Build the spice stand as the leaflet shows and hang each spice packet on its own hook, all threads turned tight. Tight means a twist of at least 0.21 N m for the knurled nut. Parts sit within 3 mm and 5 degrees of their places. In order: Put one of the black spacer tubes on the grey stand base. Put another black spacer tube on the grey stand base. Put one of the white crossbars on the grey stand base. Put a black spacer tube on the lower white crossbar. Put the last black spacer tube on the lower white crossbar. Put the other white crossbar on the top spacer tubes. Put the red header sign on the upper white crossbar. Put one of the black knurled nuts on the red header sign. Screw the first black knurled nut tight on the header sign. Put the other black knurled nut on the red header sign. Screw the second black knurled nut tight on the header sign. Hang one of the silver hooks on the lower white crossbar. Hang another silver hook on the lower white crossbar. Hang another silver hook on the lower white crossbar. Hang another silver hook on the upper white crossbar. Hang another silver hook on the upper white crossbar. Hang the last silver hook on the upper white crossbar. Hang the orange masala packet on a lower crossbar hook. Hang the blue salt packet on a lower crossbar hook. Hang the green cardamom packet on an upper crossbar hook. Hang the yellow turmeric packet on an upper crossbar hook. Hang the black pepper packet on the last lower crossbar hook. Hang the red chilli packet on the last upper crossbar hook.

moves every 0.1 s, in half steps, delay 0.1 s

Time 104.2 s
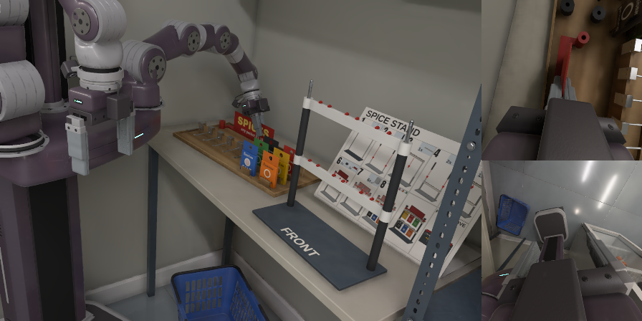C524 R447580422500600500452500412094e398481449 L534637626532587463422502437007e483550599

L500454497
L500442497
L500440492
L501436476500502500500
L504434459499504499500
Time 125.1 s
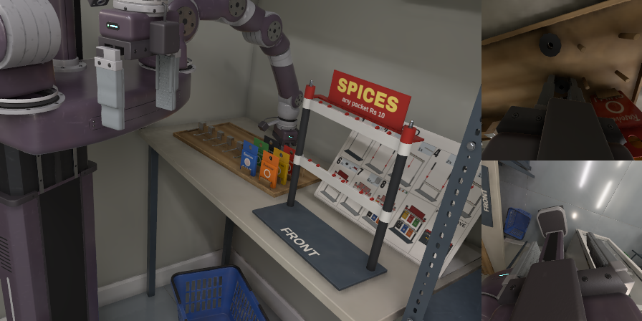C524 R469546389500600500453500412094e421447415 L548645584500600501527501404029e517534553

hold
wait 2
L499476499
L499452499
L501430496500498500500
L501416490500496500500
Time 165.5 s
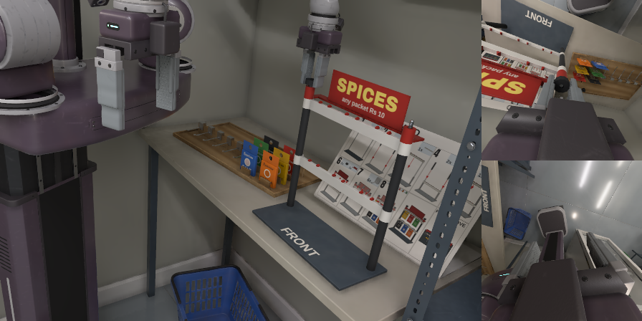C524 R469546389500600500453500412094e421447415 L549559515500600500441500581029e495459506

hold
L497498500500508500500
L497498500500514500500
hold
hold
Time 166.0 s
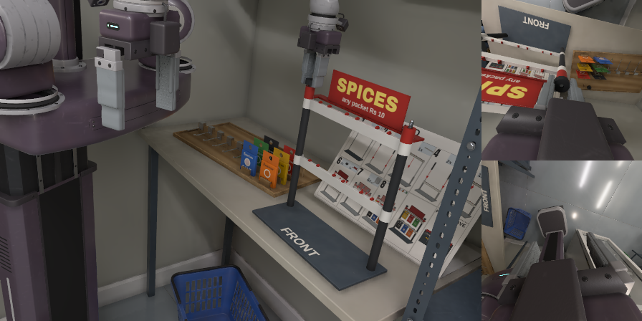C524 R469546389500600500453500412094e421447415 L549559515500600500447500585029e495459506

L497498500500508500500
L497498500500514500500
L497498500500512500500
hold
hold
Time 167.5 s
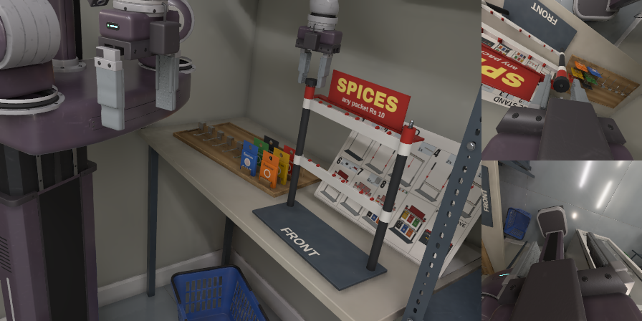C524 R469546389500600500453500412094e421447415 L549559515500600500410500544041e495459506

L499500499
hold
hold
L499498501501500499460
hold
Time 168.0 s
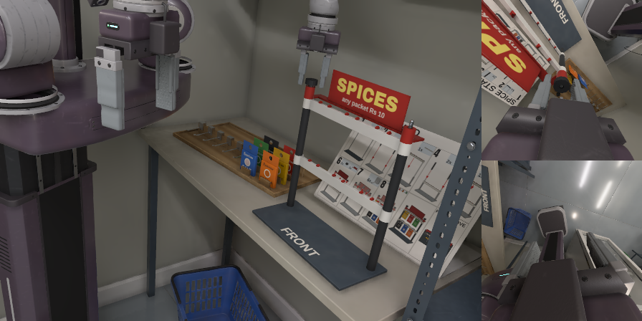C524 R469546389500600500453500412094e421447415 L549559515500600500403500526041e495459506

L497498500500500500500
hold
L499498499500506500500
L499498499500538500500
L497498500500576500500
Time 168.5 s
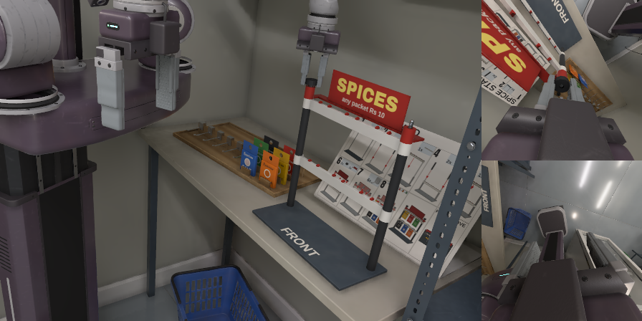C524 R469546389500600500453500412094e421447415 L549559515500600500405500530029e495459506

L497498500500594500500
L497498500500588500500
L497498500500556500500
L497498500500522500500
hold
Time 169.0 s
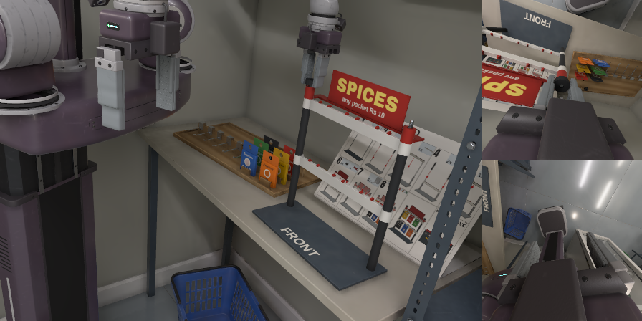C524 R469546389500600500453500412094e421447415 L549559515500600500442500581029e495459506

hold
L496498499500508500500
L497498500500514500500
hold
hold
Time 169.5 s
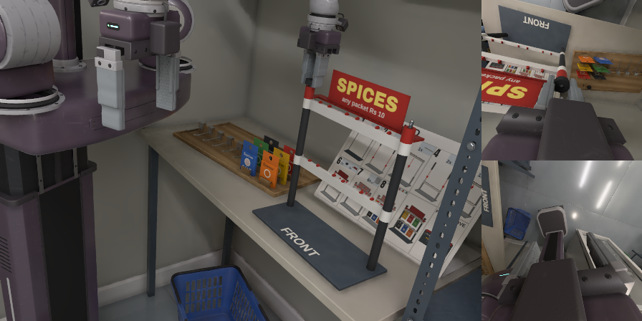C524 R469546389500600500453500412094e421447415 L549559515500600500447500585029e495459506

L497498500500502500500
hold
L497498500500504500500
L497498500500508500500
L497498500500512500500
L497498500500510500500
hold
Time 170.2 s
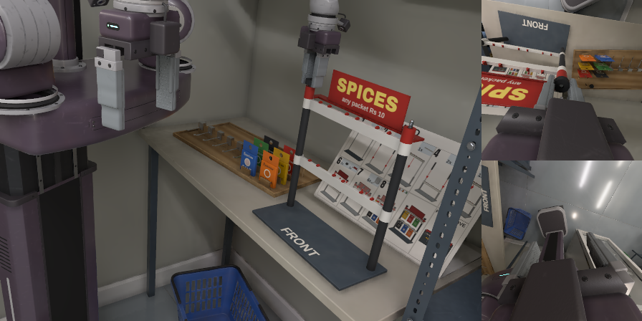C524 R469546389500600500453500412094e421447415 L549559515500600500452500588029e495459506

hold
L496498501500502500512
hold
L497498500
hold
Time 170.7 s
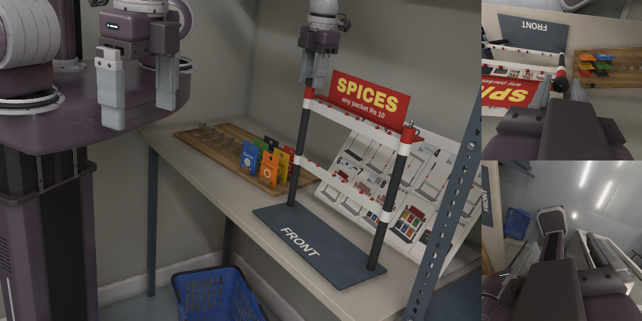C524 R469546389500600500453500412094e421447415 L549559515500600500453500588041e495459506

hold
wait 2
L497476500
L497456500500498500500
L500460503500488497500
L502474507500480494500
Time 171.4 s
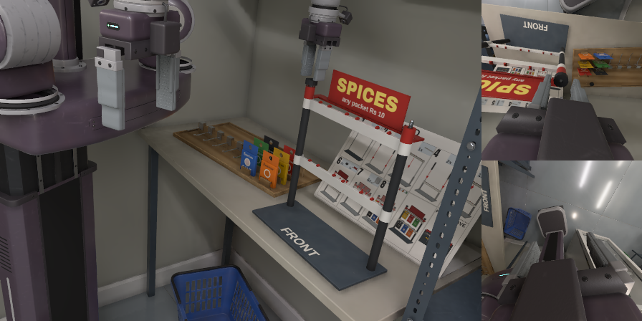C524 R469546389500600500453500412094e421447415 L549552515501600500450500587041e492457505

L502488513501472493500
L502496516501466493500
L503502517501462493500
L503504520501462493500
L505508521501462493500
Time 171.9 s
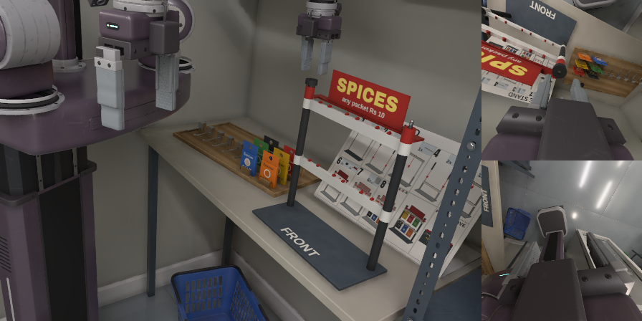C524 R469546389500600500453500412094e421447415 L550552519507600502426504567041e490456506

L505510524501462493500
L505514524500464494500
L505516524500464494500
L505518527501464493500
L506518528501464493500
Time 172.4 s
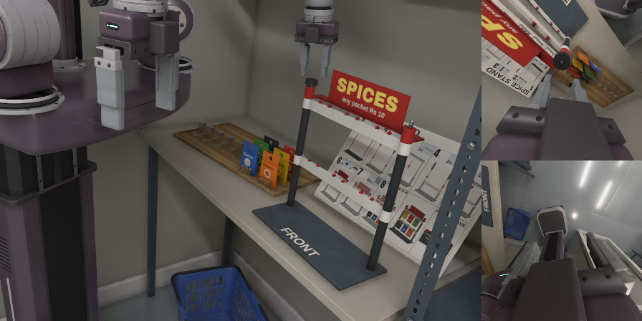C524 R469546389500600500453500412094e421447415 L552556526512599506408509537041e492458508

L506520528498462493500
L506522528498462493500
L506522528500462494500
L506522528500464494500
L505524527500464494500
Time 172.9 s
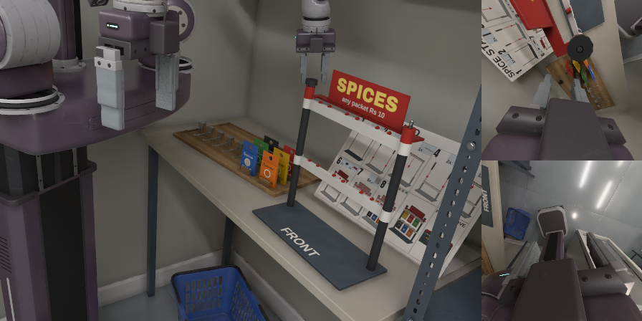C524 R469546389500600500453500412094e421447415 L554562534515599509401514503041e496461512

L505524527500462494500
L503524528500462494500
L503524528498464493500
L503524525498464493500
L503524525500462494500
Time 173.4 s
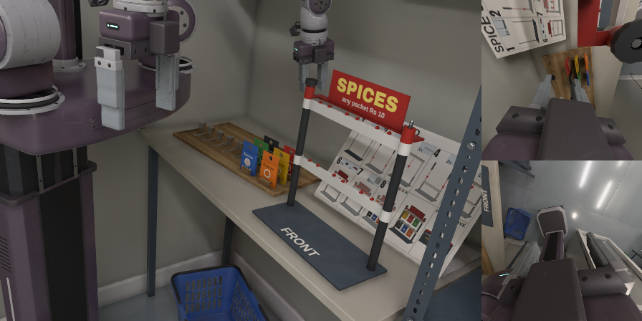C524 R469546389500600500453500412094e421447415 L556570542516598513407520468041e500465516

L502524527500462494500
L502524527498464493500
L503524525498464493500
L503524525499462496500
L503522525499462496500
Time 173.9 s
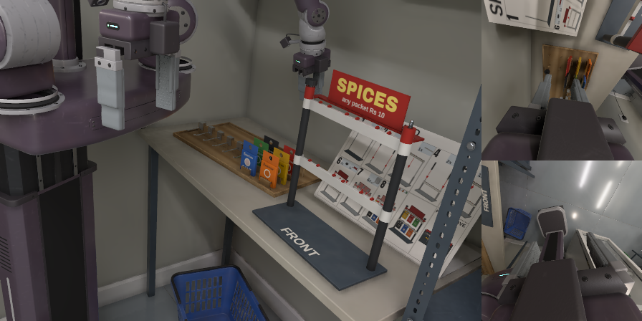C524 R469546389500600500453500412094e421447415 L557577549516597517425523438041e505470520

L502522527498464493500
L502522527498464493500
L502522524498466493500
L500512514500478494500
hold
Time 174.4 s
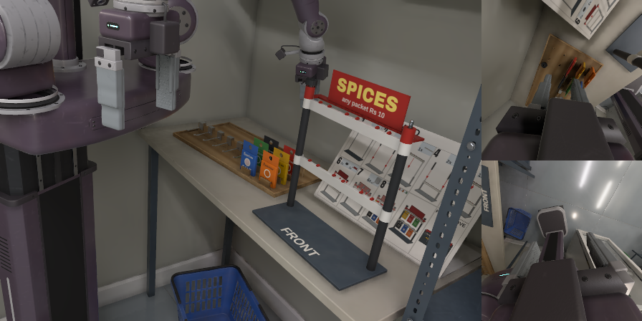C524 R469546389500600500453500412094e421447415 L558583556515597520449525418041e508475523

hold
hold
L499498499
L499500501500498500500
L500508511499484499500
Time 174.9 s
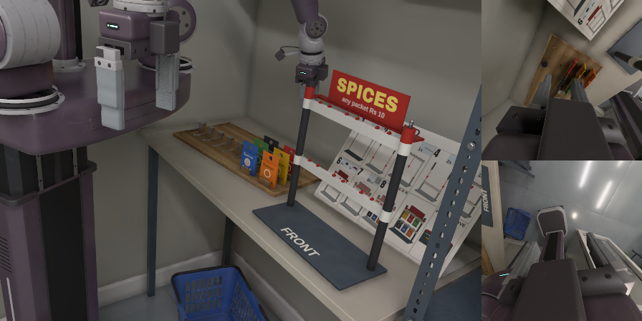C524 R469546389500600500453500412094e421447415 L558583556515597520449525418041e508475524

L502516521499470496500
L503522525498464493500
L503522525498464493500
L500520525498464493500
L500518525498462493500
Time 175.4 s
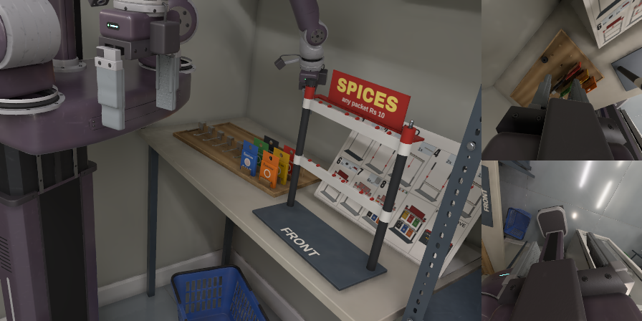C524 R469546389500600500453500412094e421447415 L559589563514596523479525406041e511481527

L502518527498462493500
L503520525498464493500
L502520524498464493500
L500518525498464493500
L500518525498462490500
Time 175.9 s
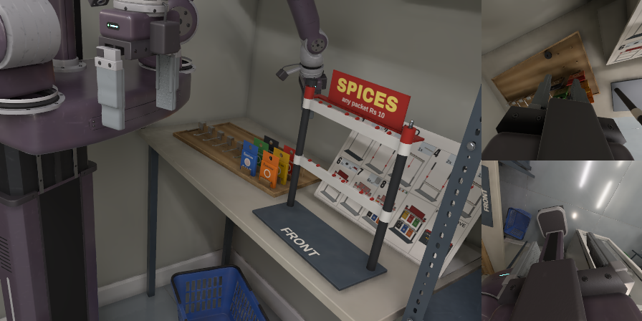C524 R469546389500600500453500412094e421447415 L560595570511596525514524404041e514488531

L500520525498462490500
L502518524498464493500
L502518524498464493500
L502518524500464492500
L500518525500464492500
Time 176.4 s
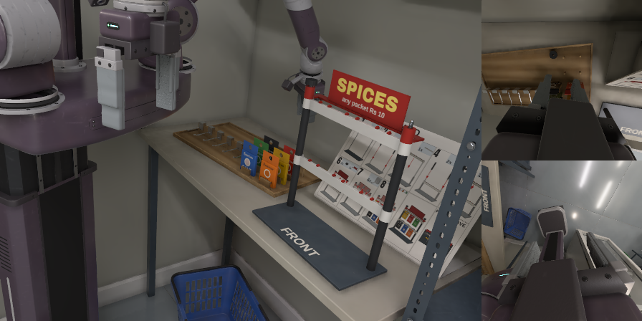C524 R469546389500600500453500412094e421447415 L561601577509596527548520415041e516495535

L499518524500464492500
L499520524500462492500
L500518523500464492500
L502518524500464492500
L499520524498464490500
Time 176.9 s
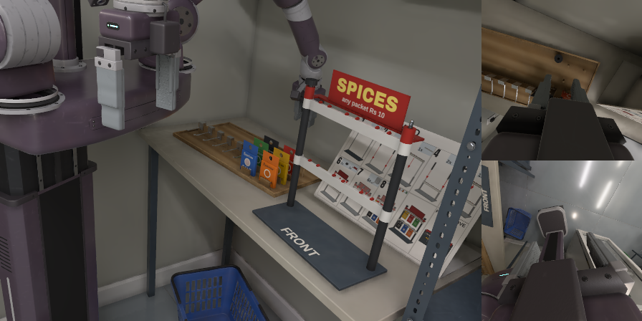C524 R469546389500600500453500412094e421447415 L562606584506595529576514437041e517503539

L500520523498464490500
L500518523500464492500
L499518524500464492500
L499518524500462492500
L500518523500464492500
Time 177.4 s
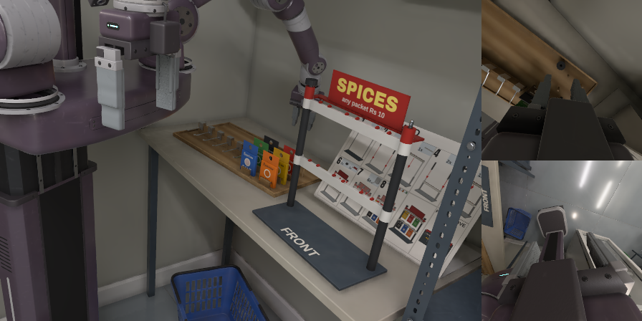C524 R469546389500600500453500412094e421447415 L562612591504595530594507467041e518511543

L499518521503464491500
L499518521503466491500
L499514518501472493500
L499510513500480494500
L497504506500490497500
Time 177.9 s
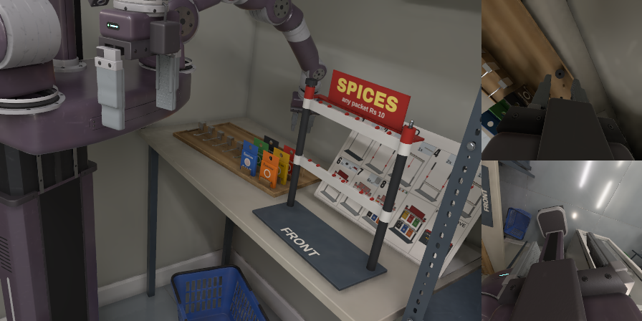C524 R469546389500600500453500412094e421447415 L562617596501595531600500494041e519519545

hold
hold
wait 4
L500498497
hold
hold
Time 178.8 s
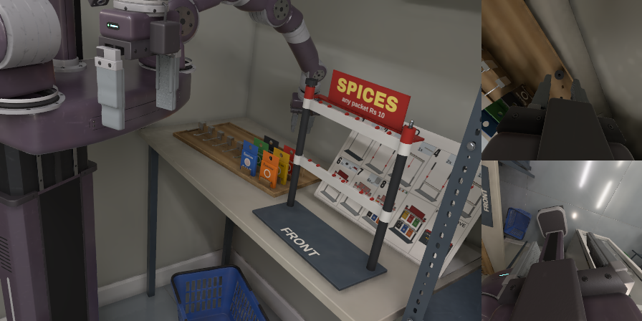C524 R469546389500600500453500412094e421447415 L563617596501595531600500495041e519519545

hold
L496518501
L496542501500498500500
L496558501
L497564500501500499500
L497564500
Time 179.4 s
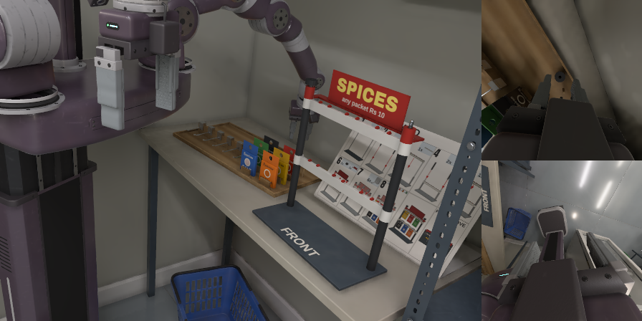C524 R469546389500600500453500412094e421447415 L562627597501595531600500496041e520530546

L499558499
L499550499
L499540499
L499522499
hold
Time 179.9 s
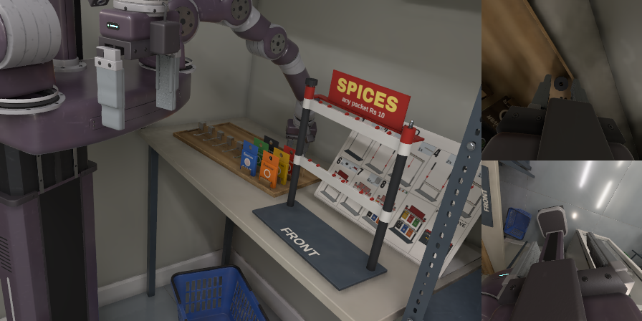C524 R469546389500600500453500412094e421447415 L562642597501595531600500496041e520542546

hold
L497496500500500500460
hold
hold
hold
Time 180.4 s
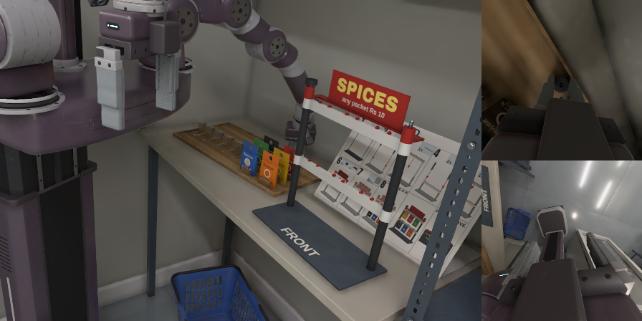C524 R469546389500600500453500412094e421447415 L562642597501595531600500496029e520542546

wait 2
L499474499
L500448497
L500424489500504500500
L501410479499508501500
L504402467497512503500
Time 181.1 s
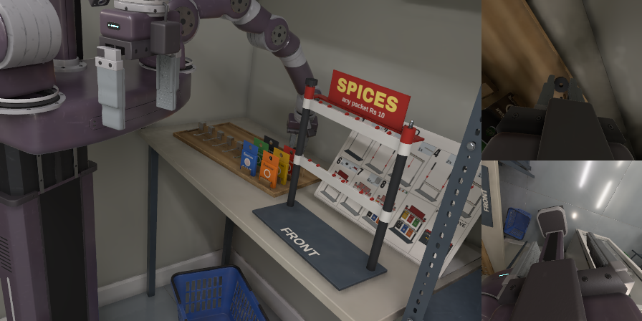C524 R469546389500600500453500412094e421447415 L562630596502595532600499494029e520527545

L506400456496516501500
L508402446496518501500
L506404439497518503500
L508408435499520501500
L509410431499520501500
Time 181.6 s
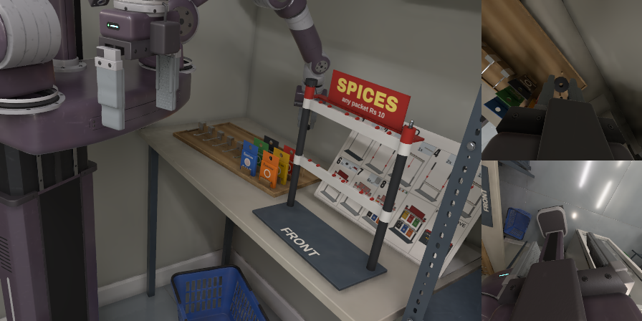C524 R469546389500600500453500412094e421447415 L565604583506595530598500479029e517501536

L509414425499520501500
L509418422499522501500
L510420421499524501500
L512422419499524501500
L512426416499524501500
